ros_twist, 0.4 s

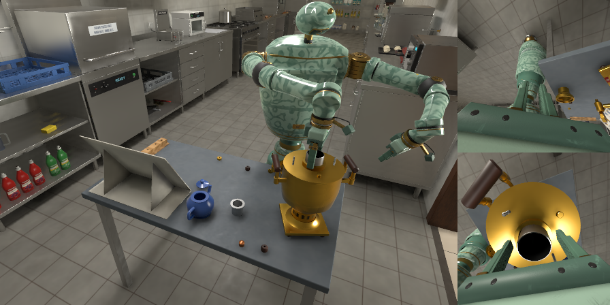R 612 -30 303, 1 0 -100, 90 -44 1, 88. L 434 299 206, -43 -27 -86, 54 -84 -1, 21. Base. Camera 1390 -265 788, -85 -6 -52, -7 100 0

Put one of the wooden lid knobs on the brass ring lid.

right_twist: {linear: {x: -0.051, y: -0.031, z: 0.185}, angular: {x: 0.00, y: 0.00, z: 0.13}}
right_gripper: {position: 0.088}
left_twist: {linear: {x: 0.000, y: 0.000, z: 0.000}, angular: {x: 0.00, y: 0.00, z: 0.00}}
left_gripper: {position: 0.021}
cmd_vel: {linear: {x: 0.000, y: 0.000}, angular: {z: 0.000}}
